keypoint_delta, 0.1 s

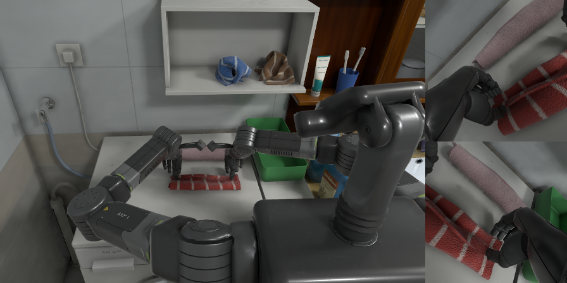R 88 752 869, 0 100 -10, -15 10 98, 26, tips 15 26 125, 21 67 126, 4 67 125, -12 68 122, -28 70 109. L -104 753 860, 1 99 -10, 2 -10 -99, 23, tips 15 -29 124, 21 -67 125, 4 -68 126, -13 -67 121, -28 -69 109. Base. Camera 786, 2 58 82, 100 -3 0

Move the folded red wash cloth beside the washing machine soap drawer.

R500500500500500504501500495t500500499i500501500m500501500r500500500l501500500 L500500500500499495500500504t500503500i500500500m500500500r500499500l500500500 B500500500
